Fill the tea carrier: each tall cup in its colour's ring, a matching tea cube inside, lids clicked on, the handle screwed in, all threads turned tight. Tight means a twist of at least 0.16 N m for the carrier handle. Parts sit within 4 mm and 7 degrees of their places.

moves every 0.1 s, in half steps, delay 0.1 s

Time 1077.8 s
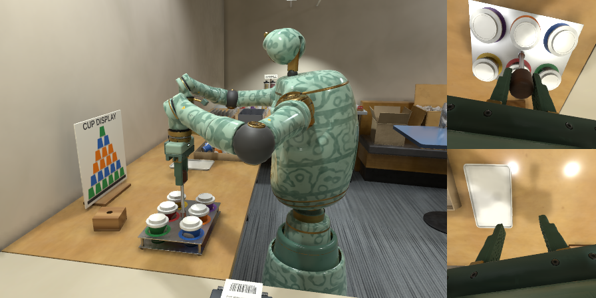C516 R459584602500600500507500400055e510551649 L469591473500600500477500403031e518546420

L503502500
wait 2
L503502500500544500500
L503502500498586499500
L503502500498606499500
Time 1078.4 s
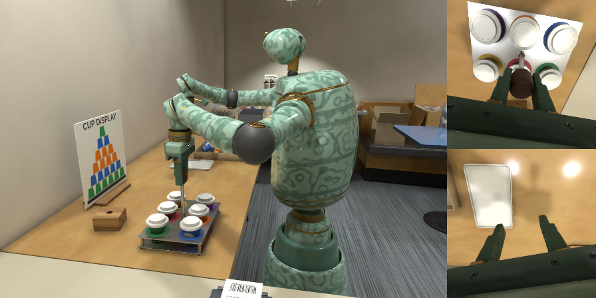C516 R459584602500600500507500400055e510551649 L469591473499600500467500406031e518547420

L503502500498608499500
L503502500498610499500
L503502500500608500500
L503502500499608502500
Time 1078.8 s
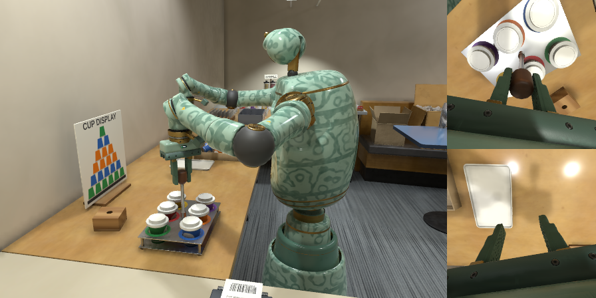C516 R459584602500600500507500400055e510551649 L469592473500600500411500455031e518548421

L503502500499610502500
L503502500499610502500
L503502500499610502500
L503502500499608502500
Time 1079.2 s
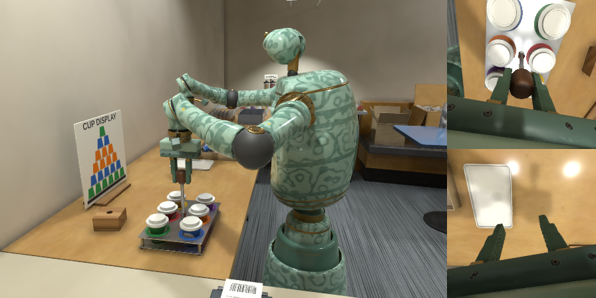C516 R459584602500600500507500400055e510551649 L469592473500600500405500531031e518550421

L503502500500610500500
L503502500500610500500e496516505
L503500500500610500500
L503500500499608502500
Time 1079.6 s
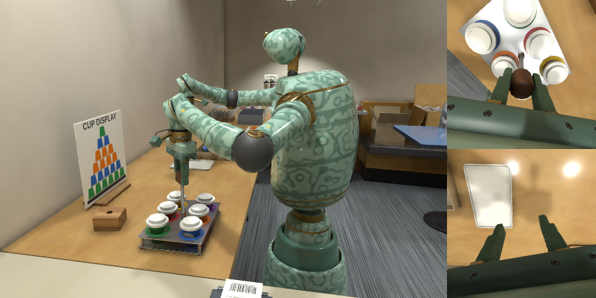C516 R459584602500600500507500400055e510551649 L469592473500600500454500589031e517552421

L503500500499610502500
L503500500500608500500
L503500500498610499500e498526506
L503500500497608500500
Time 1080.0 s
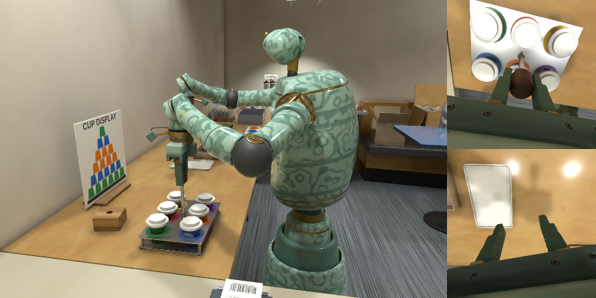C516 R459584602500600500507500400055e510551649 L469592473500600500529500596031e517555422

L503500500499604502500
L502500501500578500500
L502500501500552500500
L503500500500538500500
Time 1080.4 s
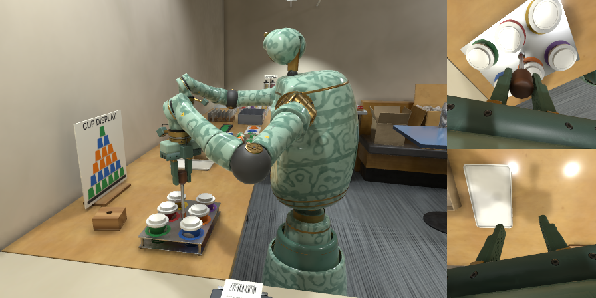C516 R459584602500600500507500400055e510551649 L469592473500600500584500554031e516559423

L503500500500536500500
L503500500500536500500
L503500500500532500510
L503500500500520500500
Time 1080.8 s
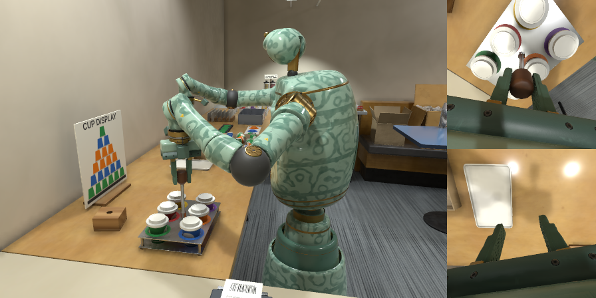C516 R459584602500600500507500400055e510551649 L469592473500600500596500529031e516561424

hold
hold
hold
hold
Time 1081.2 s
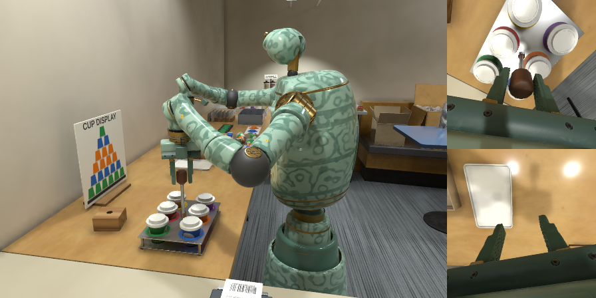C516 R459584602500600500507500400055e510551649 L469592473500600500598500520041e516562424

L500500500500492500500
L500500500500454500500
L500498500500412500500
L500498500500388500500
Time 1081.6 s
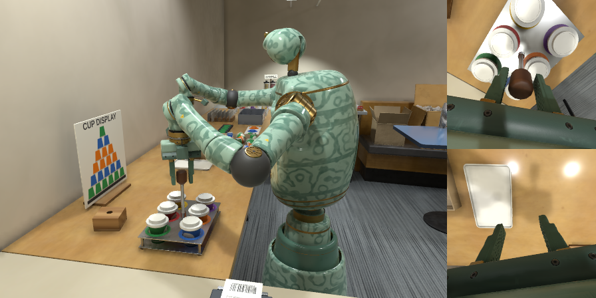C516 R459584602500600500507500400055e510551649 L469592473500600500595500533041e516561424

L502498501502384501500
L500498500500384500500
L502498501500386500500
L500498500500386500500
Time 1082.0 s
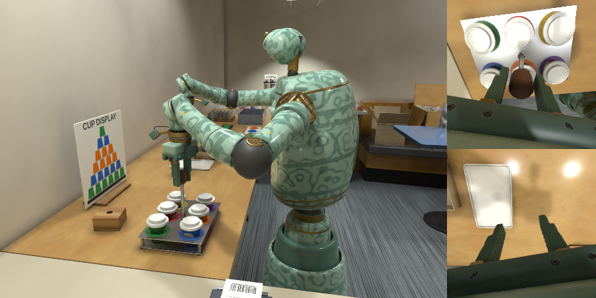C516 R459584602500600500507500400055e510551649 L469592473500600500541500591041e517555422

L503500500502386501500
L503500500502384501500
L500498500500384500500
L500498500501384498500
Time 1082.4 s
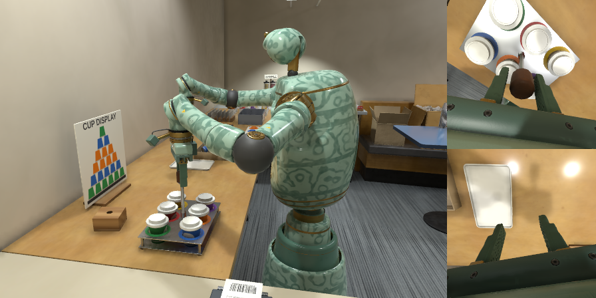C516 R459584602500600500507500400055e510551649 L469592473500600500460500592041e518552421

L500498500501384498500
L502498501500384500500
L502498501500386500500
L502500501500386500500
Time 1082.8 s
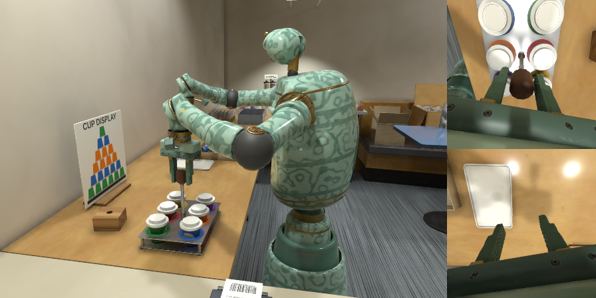C516 R459584602500600500507500400055e510551649 L469592473500600500405500531041e518550421

L501500498500384500500
L501500498500384500500
L501498498502386501500
L502498501502386501500
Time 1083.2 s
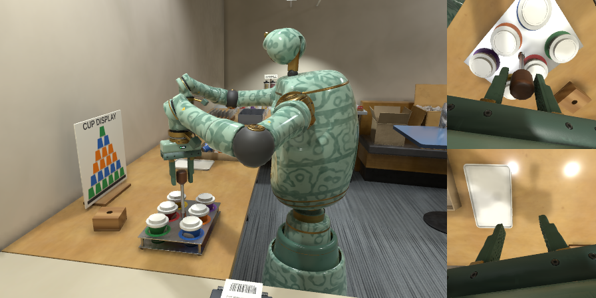C516 R459584602500600500507500400055e510551649 L469592473500600500413500451041e518548421

L502498501501386498500
L500500500501384498500
L500500500500386500500
L502498501500386500500
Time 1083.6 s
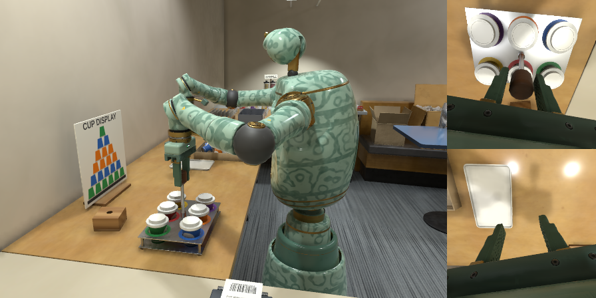C516 R459584602500600500507500400055e510551649 L469592473500600500477500403041e518547420

L502498501502386501500
L502498501502384501500
L501500498500392500500
L501500498500430500500
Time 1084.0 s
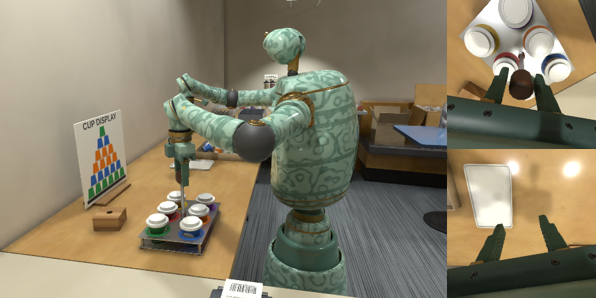C516 R459584602500600500507500400055e510551649 L469592473500600500556500417041e518545420

L500500500500472500500
L502498501
hold
L502498501502500501484
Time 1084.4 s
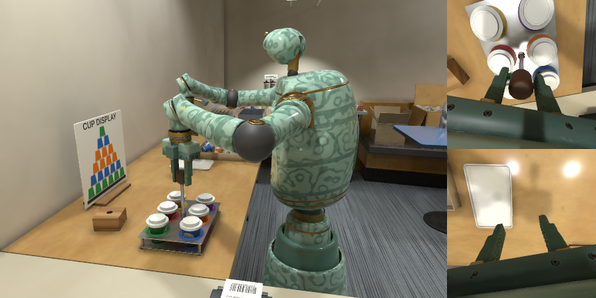C516 R459584602500600500507500400055e510551649 L469592473500600499579500439041e518545420

hold
hold
hold
L501500498500508500492
L501500498500548500500
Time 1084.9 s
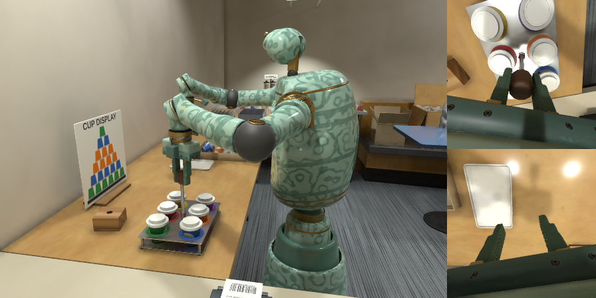C516 R459584602500600500507500400055e510551649 L469592473500600500579500439031e518545420

L501500498500588500500
L501500498500610500500
L501500498499616502500
L500498500499616502500
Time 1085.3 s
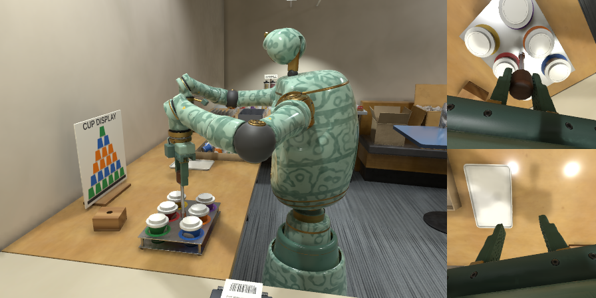C516 R459584602500600500507500400055e510551649 L469592473500600500538500408030e518546420

L500498500497614500500
L500498500497616500500
L500498500499616502500
L502498501499616502500
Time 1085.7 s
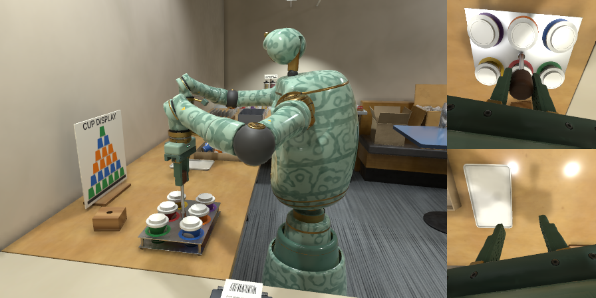C516 R459584602500600500507500400055e510551649 L469592473500600500457500410030e518547420

L502498501499616502500
L502498501499616502500
L502498501499616502500
L502498501499616502500
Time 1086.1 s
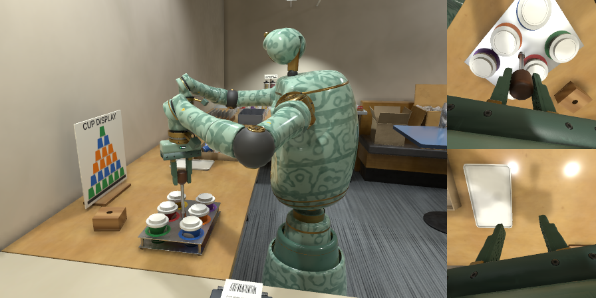C516 R459584602500600500507500400055e510551649 L469592473500600500404500471030e518549421

L502498501499614502500
L502498501499616502500
L503498502499610502500
L503498502500584500500
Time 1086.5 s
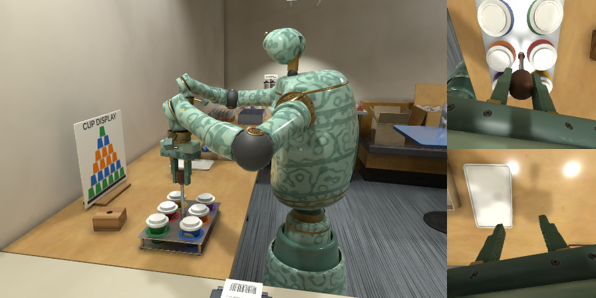C516 R459584602500600500507500400055e510551649 L469592473500600500415500552030e517551421

L503498502500556500500
L504498501500542500500
L504498501500538500500
L504498501500538500500
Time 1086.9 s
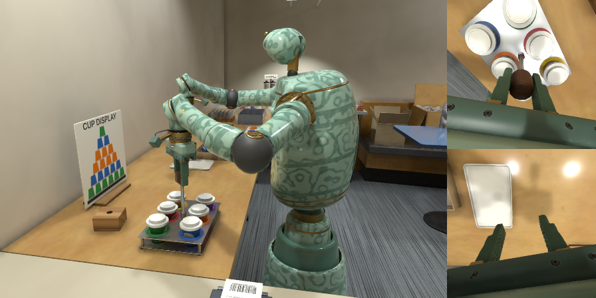C516 R459584602500600500507500400055e510551649 L469592473500600500449500586030e517552421

L504498501500542500500
L504498501500568500500
L504498501500598500500
L504498501500612500500
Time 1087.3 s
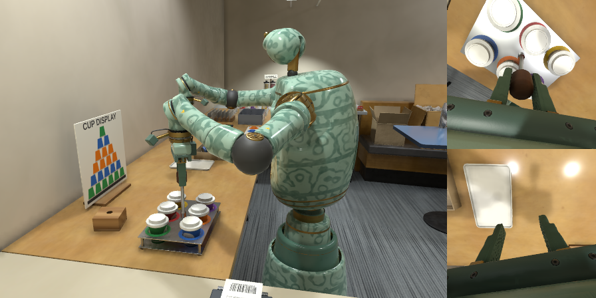C516 R459584602500600500507500400055e510551649 L469592473500600500482500598030e517553422

L503498500500614500500
L503498500498614499500e495524506
L503498500498616499500
L503498500499614502500
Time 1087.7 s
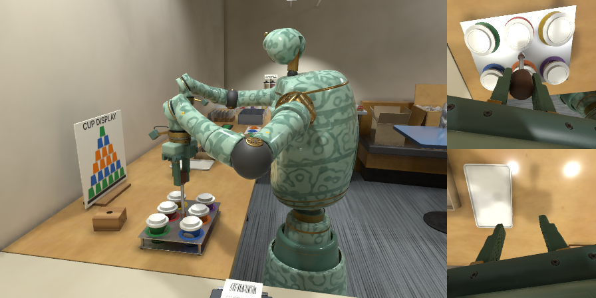C516 R459584602500600500507500400055e510551649 L469592474500600500560500580030e517557422

L503498500499608502511
L504498498500568500500
L503498500500528500500
L501498498
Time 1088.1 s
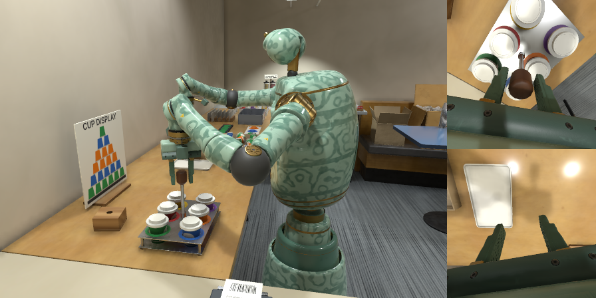C516 R459584602500600500507500400055e510551649 L469592473500600500597500523041e516561424

hold
hold
L500500500500492500500
L500500500500454500500
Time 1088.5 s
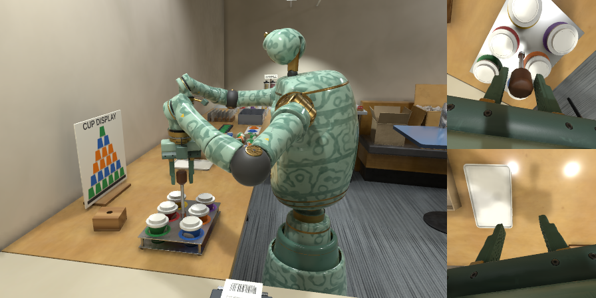C516 R459584602500600500507500400055e510551649 L469592473500600500598500521041e516561424

L500498500500412500500e501484496
L502498501500390500500
L502498501500384500500
L501498498502384501500
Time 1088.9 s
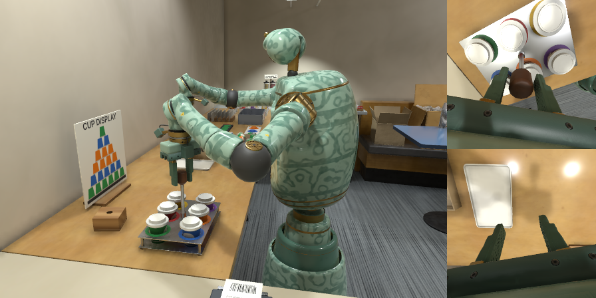C516 R459584602500600500507500400055e510551649 L469592473500600500567500574041e516558423

L502498501502384501500
L502500501500386500500
L502500501501386498500
L501498498502384501500
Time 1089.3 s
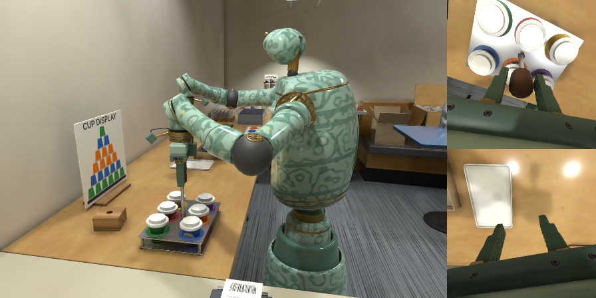C516 R459584602500600500507500400055e510551649 L469592474500600500490500600041e517553422

L501498498502384501500
L500498500500384500500
L500500500501386498500
L502500501501384498500
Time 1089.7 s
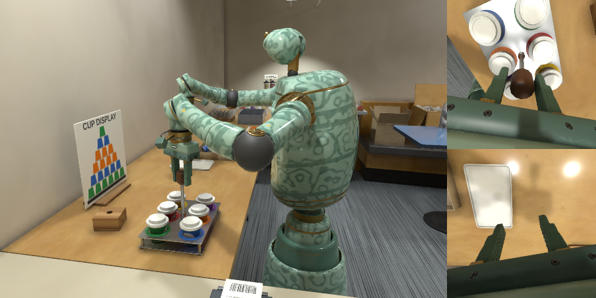C516 R459584602500600500507500400055e510551649 L469592473500600500419500559041e518551421

L503498500500386500500
L502498501500384500500
L500498500500384500500
L500500500500386500500
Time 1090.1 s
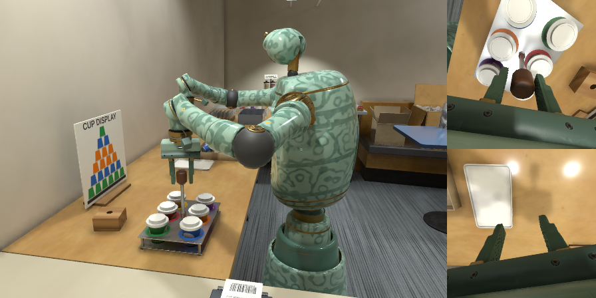C516 R459584602500600500507500400055e510551649 L469592474500600500402500480041e518549421

L501498498500386500500
L503498500502386501500
L502498501502386501500
L502500501501384498500
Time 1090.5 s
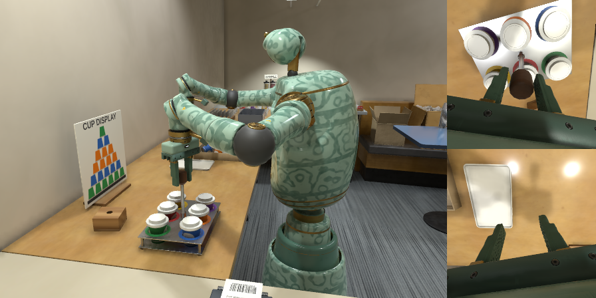C516 R459584602500600500507500400055e510551649 L469592473499600500448500415041e518547420

L500500500501384498500
L500498500502384501500
L502498501502384501500
L502498501500386500500
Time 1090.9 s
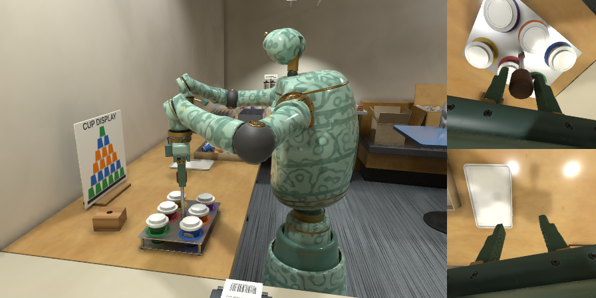C516 R459584602500600500507500400055e510551649 L469592473500600500529500404041e518546420

L500500500501392498500
L500500500500430500500
L503498500500474500500
L503498500
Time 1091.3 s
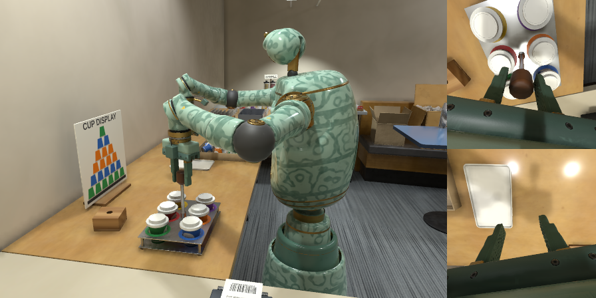C516 R459584602500600500507500400055e510551649 L469592473500600500579500438041e518545420

hold
L500500500500500500483
hold
hold
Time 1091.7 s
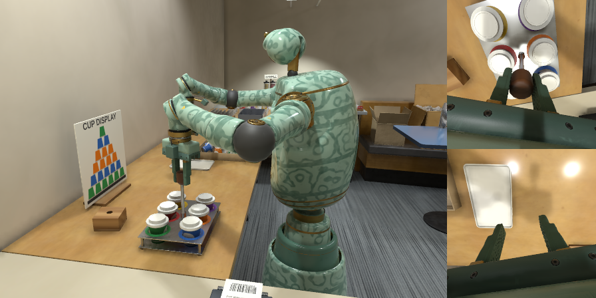C516 R459584602500600500507500400055e510551649 L469592473500600500579500439031e518545420

hold
L503500500500508500492
L503500500500548500500
L503498500500590500500
L502498501500612500500
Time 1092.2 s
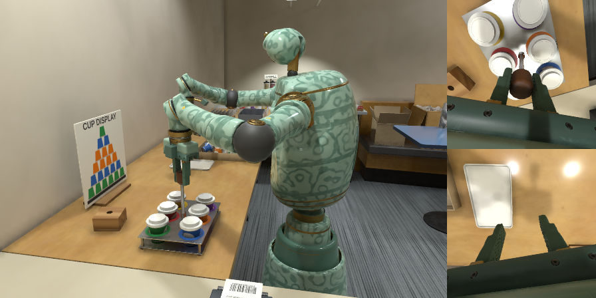C516 R459584602500600500507500400055e510551649 L469592473500600500563500423031e518545420

L502498501500608500500
L502498501500584500500
L503498500500556500500
L503498500500542500500
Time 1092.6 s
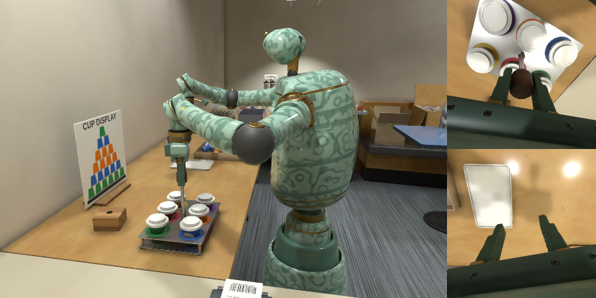C516 R459584602500600500507500400055e510551649 L469592473500600500501500400031e518546421

L502498501500538500500
L502498501500538500500
L502498501500544500500
L502498501500570500500
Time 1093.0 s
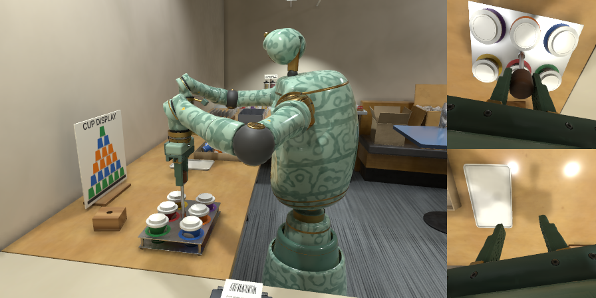C516 R459584602500600500507500400055e510551649 L469592473500600500473500404031e518547421

L503498500499592502500
L503498500499580502500
L502498501500556500500
L502498501500542500500
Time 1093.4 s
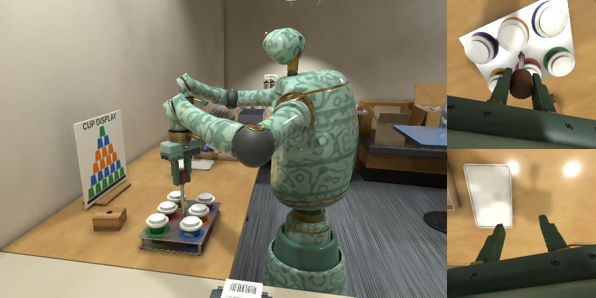C516 R459584602500600500507500400055e510551649 L469592473500600500426500432031e518548421

L502498501500538500500
L502498501500538500500
L503498500500542500500
L503498500499568502500
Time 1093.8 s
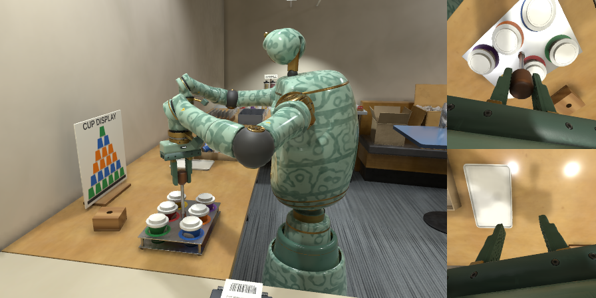C516 R459584602500600500507500400055e510551649 L469592473500600500410500456031e518549421

L502498501499596502500
L502498501499610502500
L502498501499608502500
L502498501499584502500
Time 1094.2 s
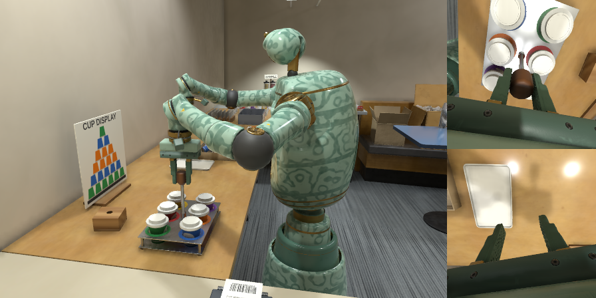C516 R459584602500600500507500400055e510551649 L469592473500600500403500522031e518550421

L502498501500558500500
L502498501500542500500
L503498500500538500500
L503498500500538500500
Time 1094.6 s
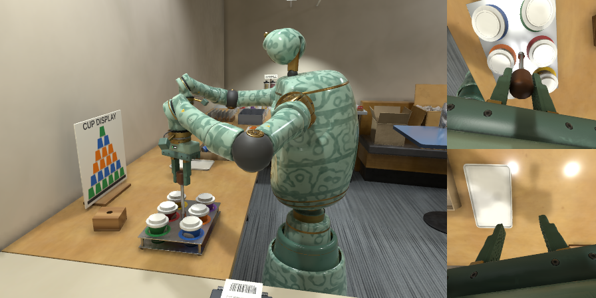C516 R459584602500600500507500400055e510551649 L469592473500600500420500560031e517551421

L503498500500542500500
L503498500500568500500
L502498501500596500500
L503498500500612500500
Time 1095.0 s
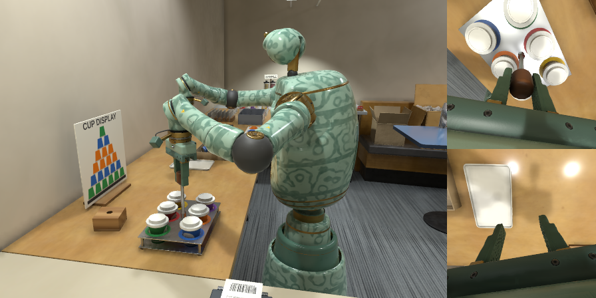C516 R459584602500600500507500400055e510551649 L469592473500600500452500588031e517552421

L503498500500616500500
L503498500499616502500
L503498500499612502500
L503498500500584500500
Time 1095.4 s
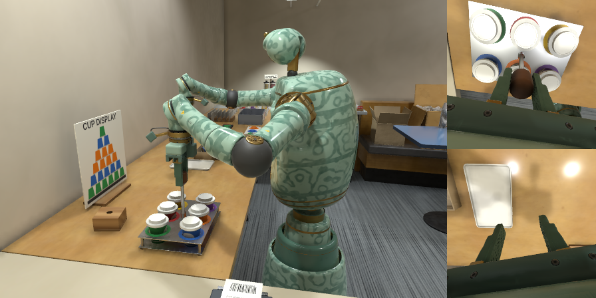C516 R459584602500600500507500400055e510551649 L469592473500600500532500595031e517555422

L503498500500558500500
L503498500500540500500
L503498500500538500500
L503496500500538500500
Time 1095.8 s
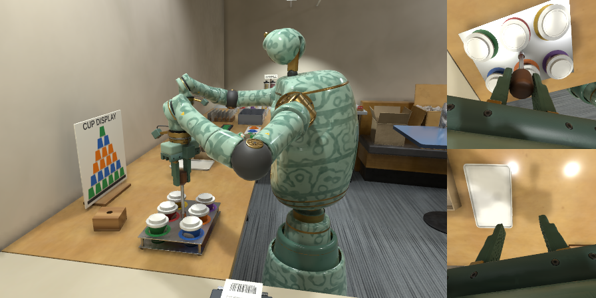C516 R459584602500600500507500400055e510551649 L469592473500600500568500574031e517557422

L503496500500542500500
L503496500499568502500
L503496500499590502511e496524509
L503496500499566502500
